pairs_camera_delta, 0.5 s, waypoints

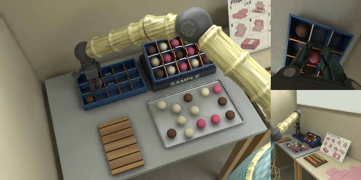R -196 -34 1431, 6 54 84, -32 -79 52, 38. Base. Camera 2100, -6 -54 -84

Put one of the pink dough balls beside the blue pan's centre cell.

position x=+0 y=+2 z=+3 grip=+28 | base forward=+0 left=+0 turn_left=+0.0
